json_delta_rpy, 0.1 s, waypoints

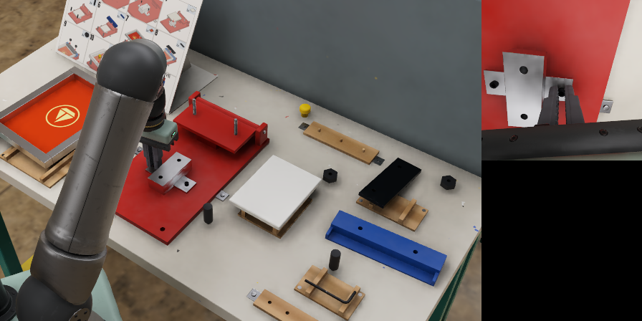R 319 399 36, 0 0 -100, -68 73 0, 8. Base. Camera 77 -659 1121, 28 65 -71, 92 -39 0

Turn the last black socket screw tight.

{"arm": {"position": {"x": -0.8, "y": 0.2, "z": -0.5}, "rotation": {"roll": 0.0, "pitch": 0.0, "yaw": -2.0}, "grip": 0.00}, "base": {"forward": 0.0, "left": 0.1, "turn_left": 0.0}}
